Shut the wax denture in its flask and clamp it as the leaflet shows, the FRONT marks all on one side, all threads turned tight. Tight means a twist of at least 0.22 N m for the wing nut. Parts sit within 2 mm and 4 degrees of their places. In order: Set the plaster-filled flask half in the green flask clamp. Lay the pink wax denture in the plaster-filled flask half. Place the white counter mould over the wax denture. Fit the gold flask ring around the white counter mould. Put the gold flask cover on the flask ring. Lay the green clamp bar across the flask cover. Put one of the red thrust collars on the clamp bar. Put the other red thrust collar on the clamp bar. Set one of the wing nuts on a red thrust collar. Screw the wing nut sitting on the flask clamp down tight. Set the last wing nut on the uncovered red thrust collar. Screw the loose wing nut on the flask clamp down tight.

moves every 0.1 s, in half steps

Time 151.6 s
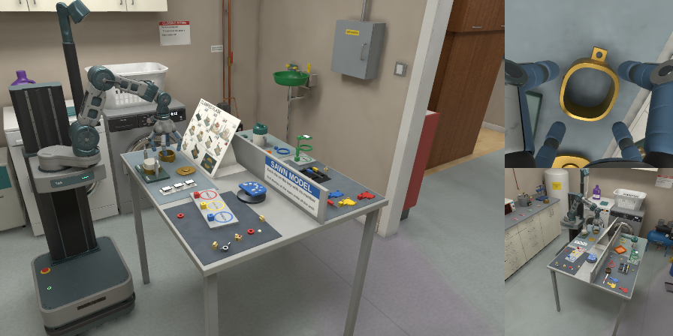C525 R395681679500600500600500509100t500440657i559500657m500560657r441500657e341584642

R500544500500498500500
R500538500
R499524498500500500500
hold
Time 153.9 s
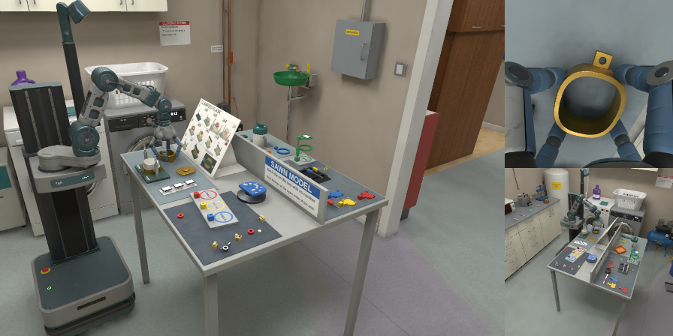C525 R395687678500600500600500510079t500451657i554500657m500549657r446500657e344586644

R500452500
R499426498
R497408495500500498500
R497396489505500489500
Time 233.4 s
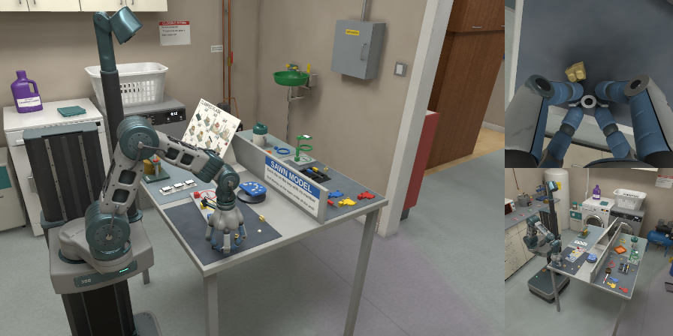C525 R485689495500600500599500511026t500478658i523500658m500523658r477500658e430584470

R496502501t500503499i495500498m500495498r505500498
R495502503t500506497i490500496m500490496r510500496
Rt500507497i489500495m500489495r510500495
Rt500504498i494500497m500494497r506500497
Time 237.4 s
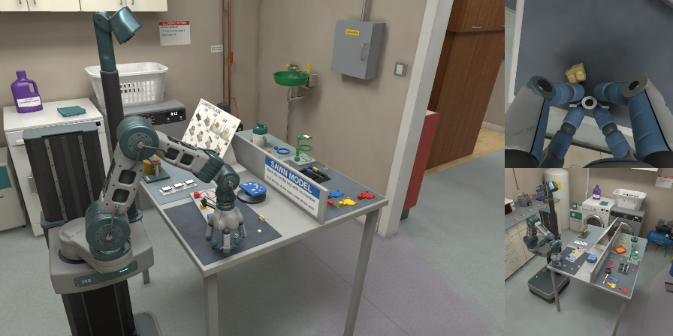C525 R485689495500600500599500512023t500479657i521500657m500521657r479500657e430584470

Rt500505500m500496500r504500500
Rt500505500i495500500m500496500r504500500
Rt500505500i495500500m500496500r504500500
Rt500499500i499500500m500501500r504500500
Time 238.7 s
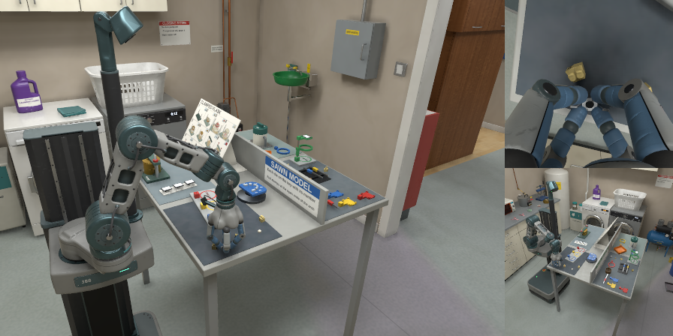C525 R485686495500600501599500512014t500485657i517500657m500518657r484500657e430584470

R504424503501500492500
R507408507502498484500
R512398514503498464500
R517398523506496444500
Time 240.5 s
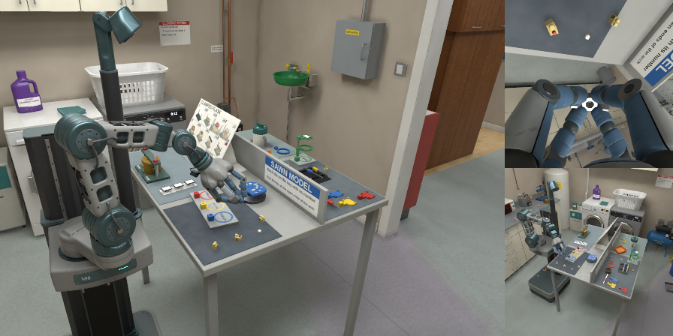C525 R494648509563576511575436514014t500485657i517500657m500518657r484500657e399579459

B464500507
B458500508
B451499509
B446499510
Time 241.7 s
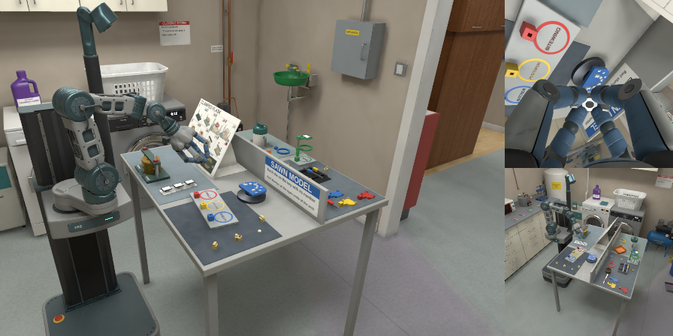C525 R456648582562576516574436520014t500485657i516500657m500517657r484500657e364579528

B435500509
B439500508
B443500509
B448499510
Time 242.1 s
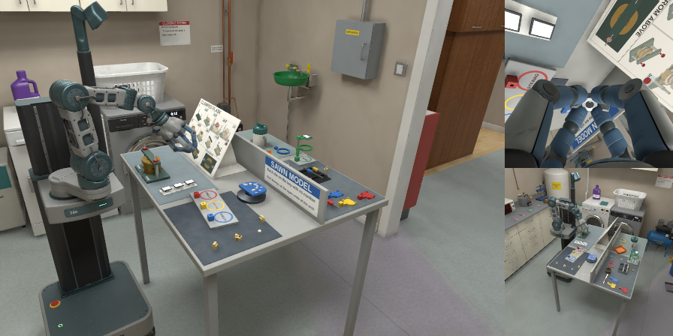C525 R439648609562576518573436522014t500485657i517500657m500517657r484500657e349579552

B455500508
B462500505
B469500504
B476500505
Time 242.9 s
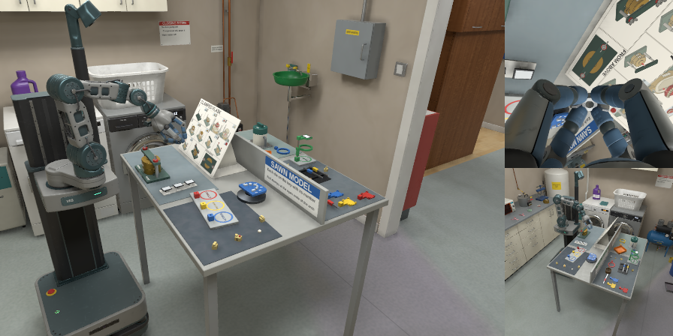C525 R424648633561576520573436524014t500485657i517500657m500517657r484500657e337579571

hold
hold
R477500487497502516500
R453502474492502535500
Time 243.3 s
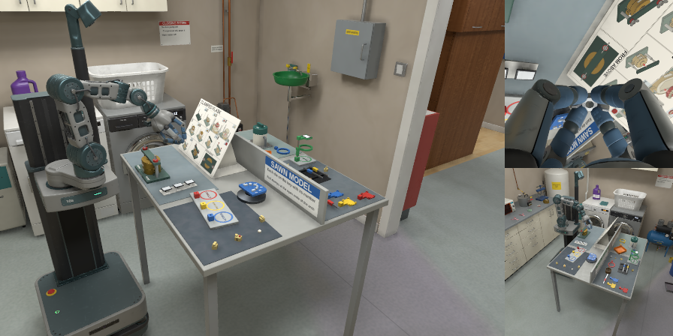C525 R423648632558579519575439524014t500485657i517500657m500517657r484500657e337579570

R434504462489504553500
R421510456486506563500
R414516452482506568500
R418522451483506566500
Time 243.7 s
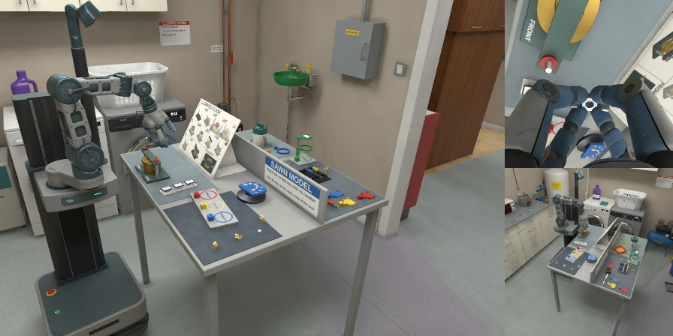C525 R406651623522597509594477525014t500485657i516500657m500517657r484500657e337579571

R444532465486506548500
R469538478492504527500
R486526492496500513500
R495510496
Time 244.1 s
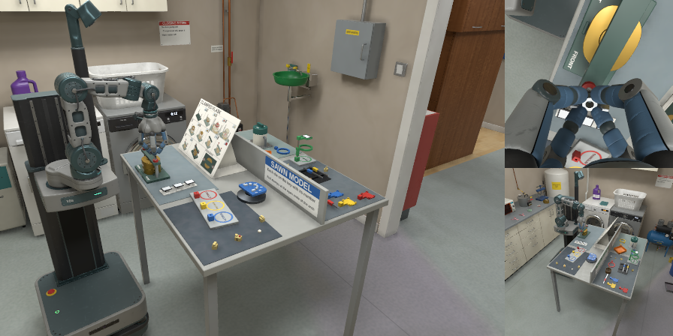C525 R397657618499600502597501524014t500485657i516500657m500517657r484500657e341578574

hold
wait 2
R500500500
R502504501502500501500
R502510501i489501495m500487493r510501495
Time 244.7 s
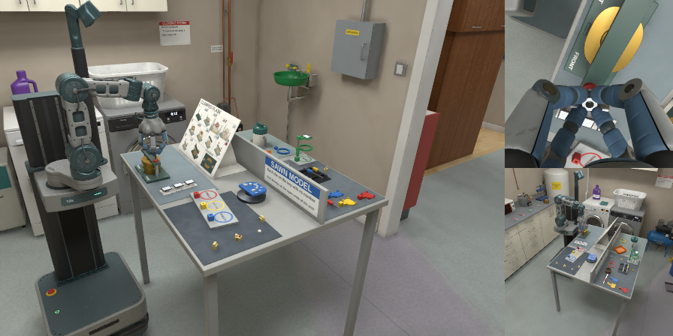C525 R397658618498600502597501524014t500485657i516500657m500517657r484500657e342578574

R501514498
R500510500
hold
hold
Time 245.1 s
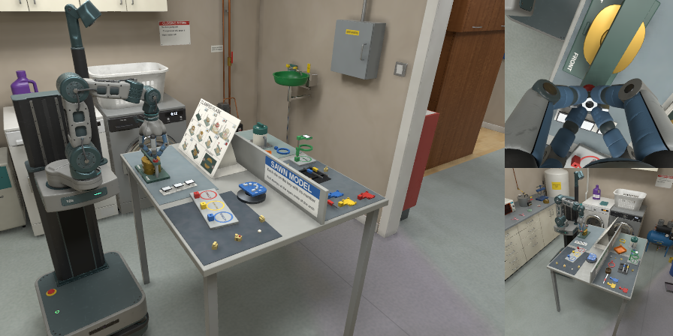C525 R397660618498600503597502524014t500485657i517500657m500517657r484500657e342578575

R498500499
hold
R500502500
R500506500
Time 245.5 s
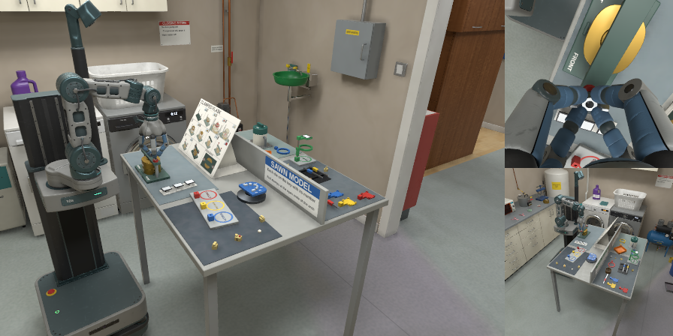C525 R397660618498600503597501524014t500485657i517500657m500517657r484500657e342578574

R500510500
R500512500
R500510500
hold
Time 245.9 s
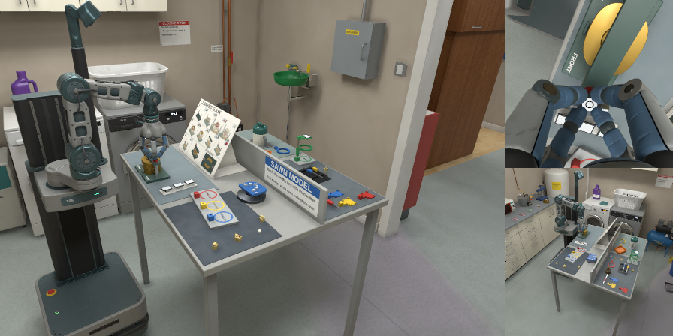C525 R397662618498600503597501524014t500485657i517500657m500517657r484500657e343578575

R498500501500526500500
R498500501500570500500
R498500501500602500500
R499500502500614500500i489501494r510501495
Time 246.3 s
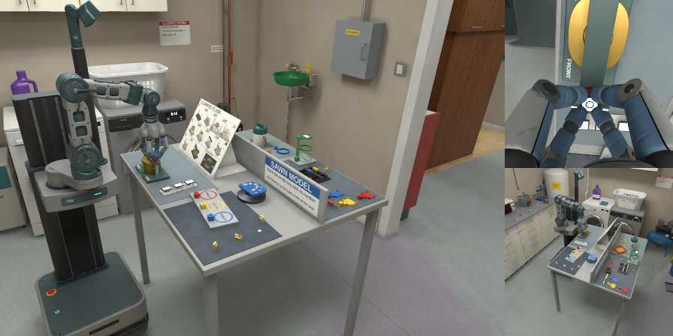C525 R397662618499600503600501492014t500485657i517500657m500518657r484500657e341578575

R499500502500590500500t500503499i494501498m500493497r505501498
R499500502500546500500t500499500i499500500m500499500r499500500
Rt500498500i502500500m500502500r498500500
Rt500496500i504500500m500504500r496500500
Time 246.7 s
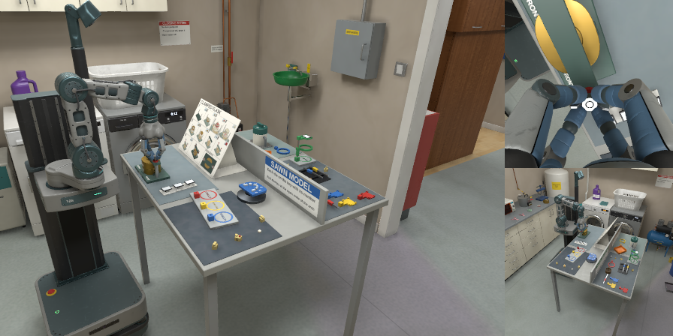C525 R397662618501600503583501444017t500483657i518500658m500519657r482500657e341578575

Rt500489500i511500500m500511500r490500500
Rt500477500i522500500m500524500r477500500
Rt500474500i525500500m500525500r475500500
Rm500518500r481500500
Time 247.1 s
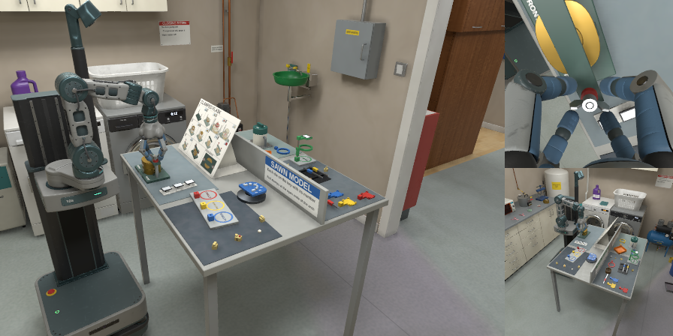C525 R397662618500600503583501444057t500462658i536500658m500538658r464500657e341578575

Rm500508500
hold
hold
hold
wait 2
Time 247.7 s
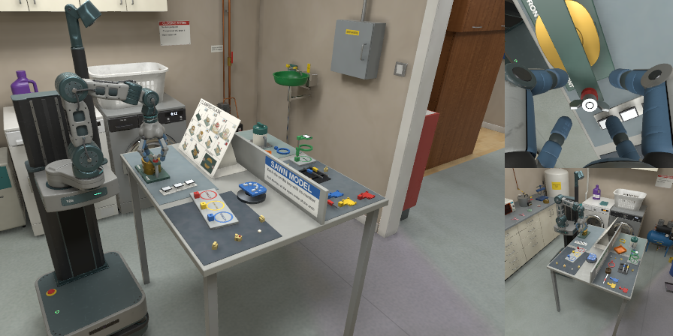C525 R397662618500600503583501444073t500453657i546500658m500546658r454500657e341578575

R489496482496500501500
R482492463494500500500
R497494453496496499500
R516498453498494499500
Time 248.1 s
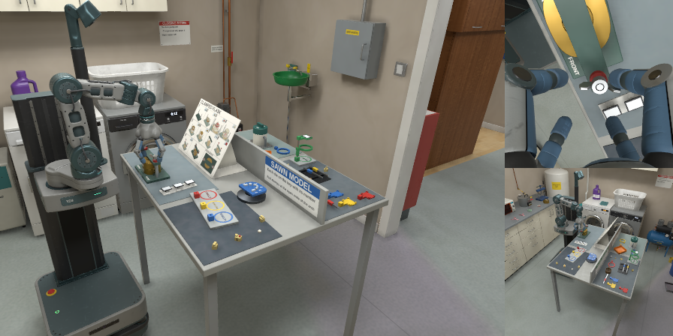C525 R396661611501600501584500446074t500453657i547500658m500546658r454500657e338578572

R512500451499492502500
R492500450499492502500
R468500459500492500500
R454500478498492499500
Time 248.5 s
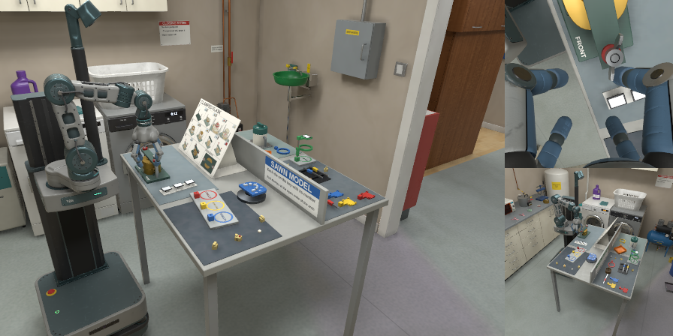C525 R393661602500600501587500450074t500453657i550500658m500546658r454500657e333579568

R453500503498490499500i496500499
R460500524500490500500i495500499
R476500541500490500500i496500499
R496500551499490502500i498500500
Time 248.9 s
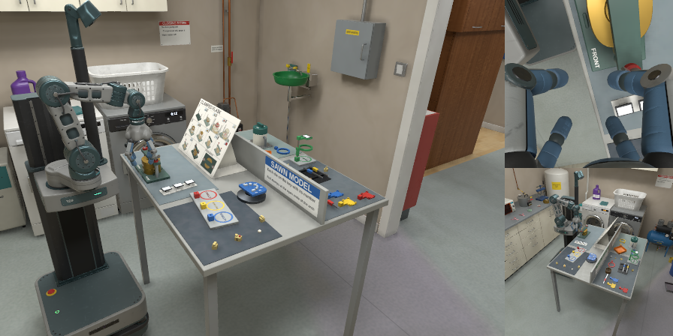C525 R386661607501600500590499456074t500453657i543500657m500546658r454500657e329580565

R519502547499490502500i501500500
R539502537500492500500i503500501
R552500515500492500500i505500501
R554500493500492500500i506500501
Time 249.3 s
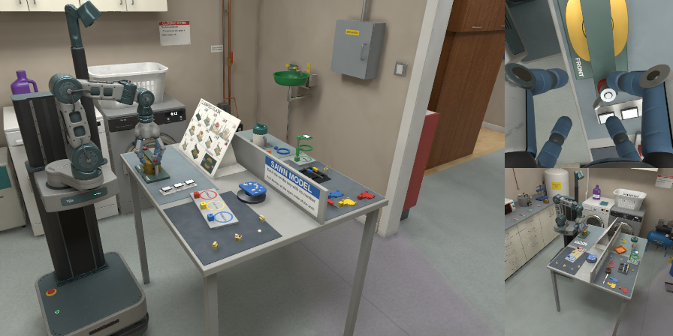C525 R394661613500600500593500462074t500453657i543500657m500546658r454500657e337579572

R546500470501492498500i506500501
R531500453501492498500i505500501
R505500447500492500500
R485500452500492500500i499500500
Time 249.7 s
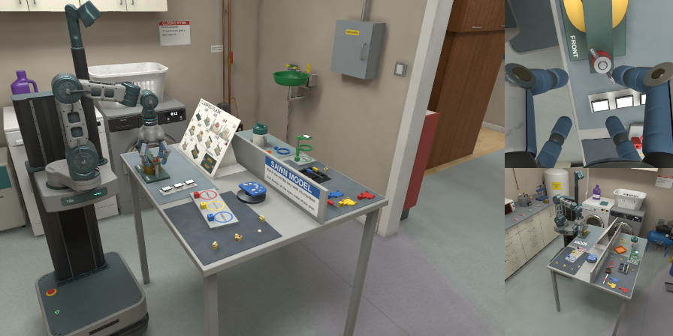C525 R399662604500600500595500468074t500453657i552500658m500546658r454500657e338578571

R465502465500492500500
R453502482500492500500i495500499
R452500507500490500500i493500499
R460498530500490500500i494500499
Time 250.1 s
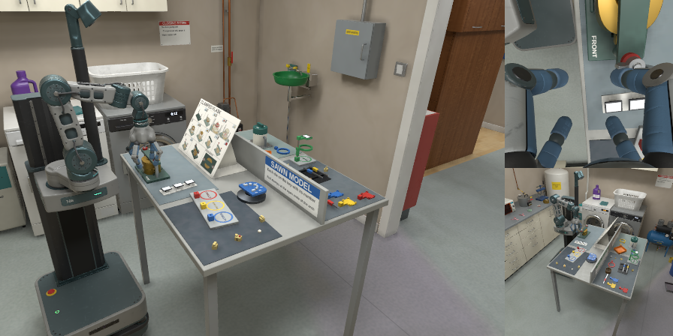C525 R390662602501600501597499474074t500453657i546500657m500546658r454500657e331579566

R478500546499490502500
R501502552499490502500
R526502545500490500500
R544500534500490500500i503500501
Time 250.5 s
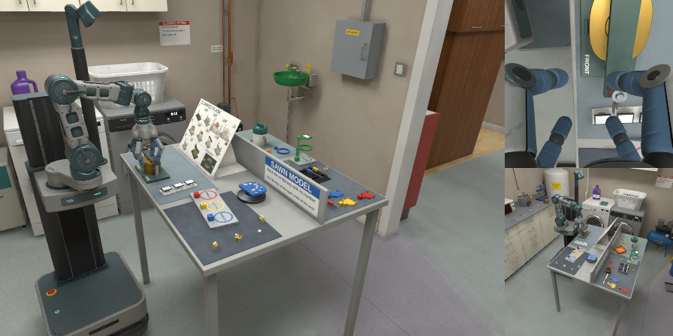C525 R392662612500600500598500481074t500453657i542500657m500546658r454500657e335579569

R554500509500492500500i504500501
R554502487500492500500i505500501
R542500464501492498500i505500501
R524500453501492498500
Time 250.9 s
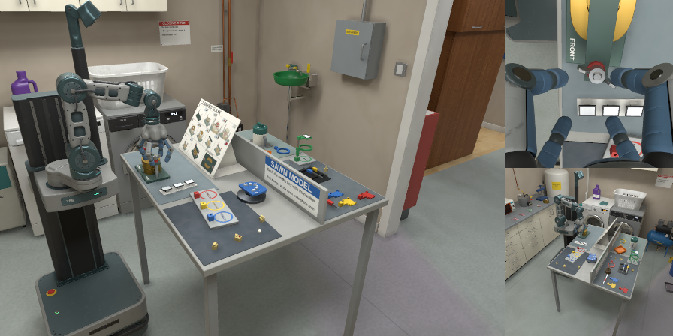C525 R401662610500600500599500487074t500453657i548500658m500546658r454500657e341578574

R500500450501492498500
R480500455500492500500
R461500470498492499500i496500499
R453500490498492499500i494500499
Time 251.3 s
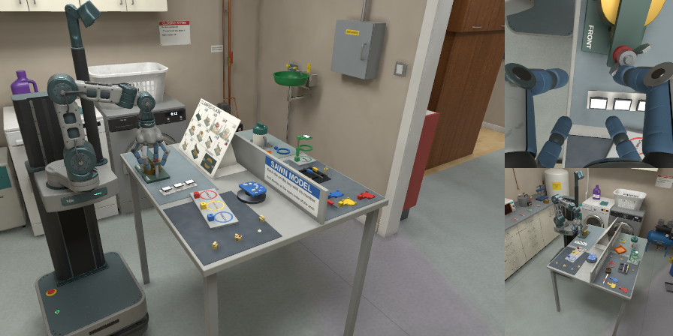C525 R398662601501600500600499493074t500453657i552500658m500546658r454500657e336578569

R454500514500490500500i493500499
R463500533499490502500
R486502548499490502500i498500500
R507502554499490502500i501500500
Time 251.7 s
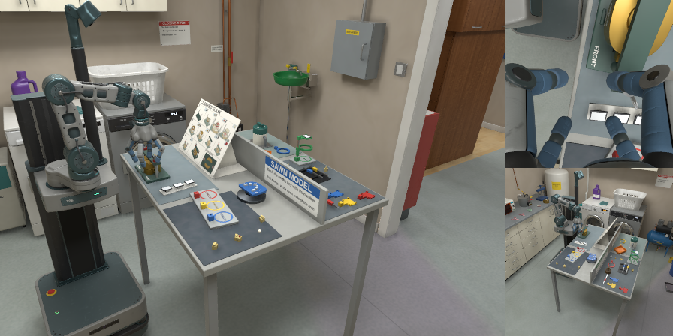C525 R392662608500600500600500500074t500453657i541500657m500546658r454500657e333579568

R531502544500490500500i503500501
R546500528500492500500i505500501
R555500504500492500500i506500501
R553500484501492498500
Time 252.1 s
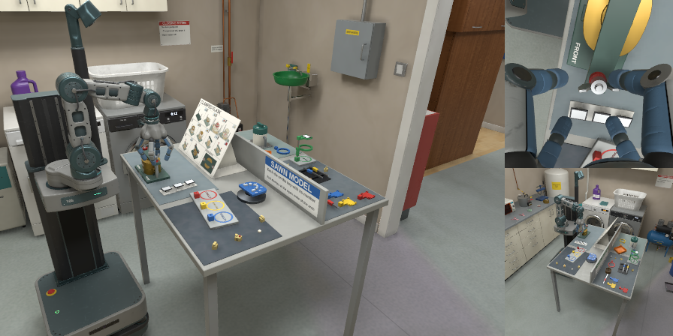C525 R401662612500600500600500507074t500453657i546500658m500546658r454500657e341578574

R538500463501492498500i503500500
R518500451501492498500i501500500
R496500449500492500500i499500500
R475500457500492500500i497500500
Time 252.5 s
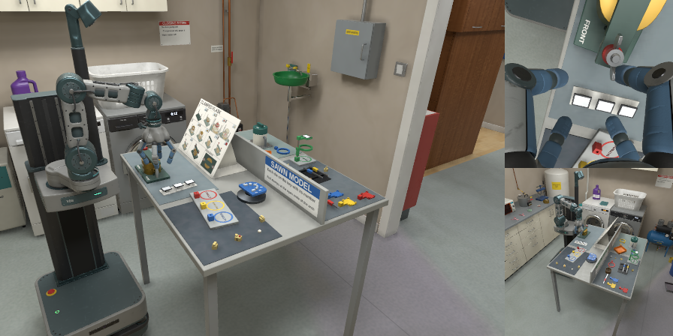C525 R404662603500600500599500513074t500453657i552500658m500546658r454500657e341578573

R457500475500492500500i494500499
R451500496500490500500i493500499
R456500521498490499500i494500499
R469502541498490499500
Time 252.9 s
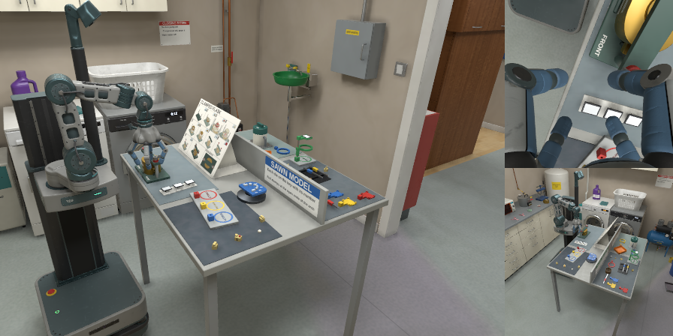C525 R395662603501600500598499519074t500453657i543500657m500546658r454500657e334579568

R491502552499490502500
R512502551499490502500i503500501
R534500539500490500500i504500501
R542500527500492500500i505500501
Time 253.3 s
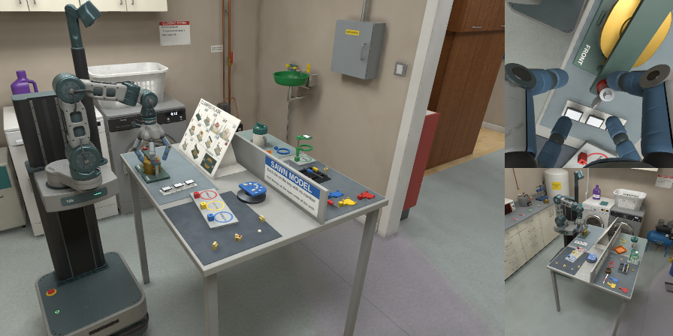C525 R398663612500600500597500526074t500453657i543500657m500546658r454500657e339578573

R519502528i505500501
R489506536i504500501
R479504527i502500500
Ri500500499
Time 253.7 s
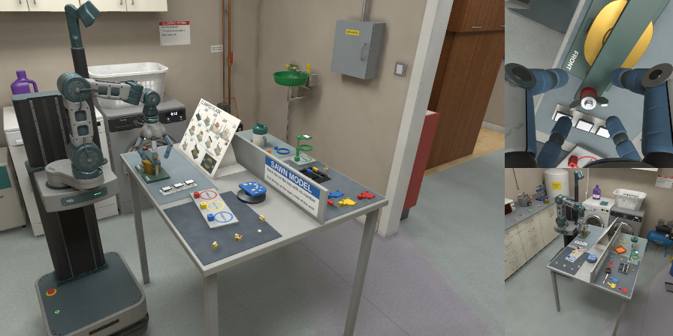C525 R397663618500600500596500527074t500453657i548500658m500546658r454500657e343578576

Ri499500500
Ri499500500
hold
R500500500500494500500
R500500500500484500500
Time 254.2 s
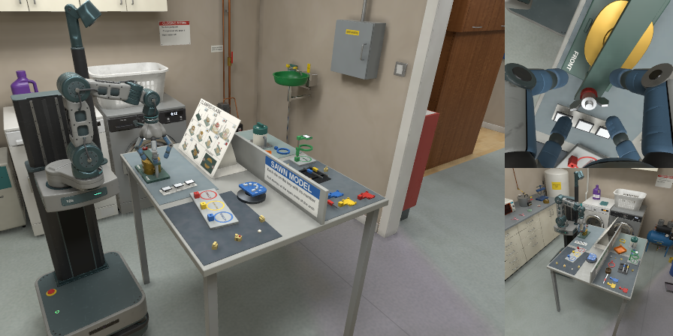C525 R397663618500600500596500528074t500453657i547500658m500546658r454500657e342578576

R500500500502480501500
R500500500502478501500
R501500498500484500500t500505500i495500500m500495500r505500500
hold
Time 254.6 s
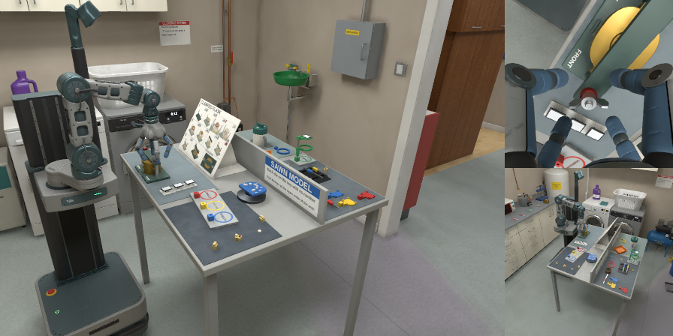C525 R398663618500600500591500542072t500454657i546500658m500545658r454500657e342578576

R500498500500498500500t500505500i495500500m500495500r505500500
Rt500505500i495500500m500495500r505500500
R500500500t500505500i495500500m500495500r505500500
Rt500505500i495500500m500495500r505500500
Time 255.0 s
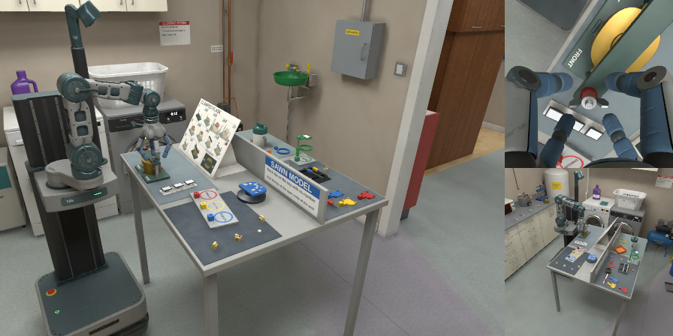C525 R398663618500600500591500542058t500461657i539500657m500539658r461500657e342578576

Rt500505500i495500500m500495500r505500500
Rt500505500i495500500m500495500r505500500
Rt500505500i495500500m500495500r505500500
Rt500505500i495500500m500495500r505500500
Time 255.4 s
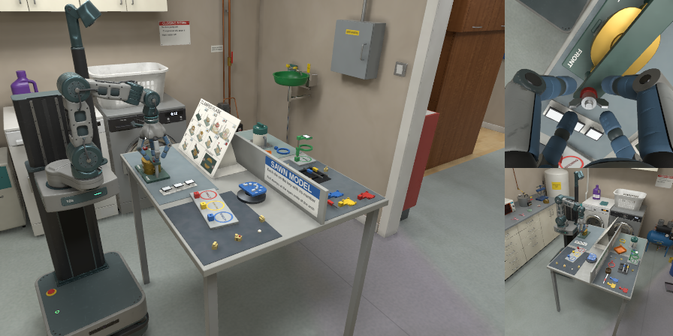C525 R398663618500600500591500542047t500467657i534500657m500533658r467500657e342578576

Rt500505500i495500500m500495500r505500500
Rt500505500i495500500m500495500r504500500
Rt500505500i495500500m500495500r504500500
Rt500505500i495500500m500495500r504500500
